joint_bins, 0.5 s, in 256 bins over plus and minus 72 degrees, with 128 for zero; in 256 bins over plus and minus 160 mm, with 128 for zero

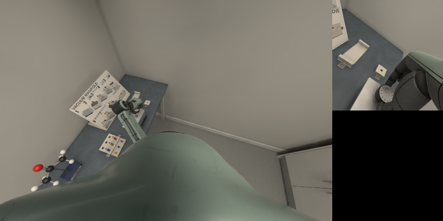R joints -41 12 105 -31 -92 49, 541 279 1000, 3 0 -100, 96 -26 2, 23, tips 19 26 148, 20 82 149, 8 54 76, -14 51 67. Torso joints 784. Base. Camera 98 6 1749, 52 5 -86, 9 -100 0

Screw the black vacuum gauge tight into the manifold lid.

122 146 101 112 95 186 16 128 128 128 128 128 128 128 128 128 128 128 128 128 128 128 128
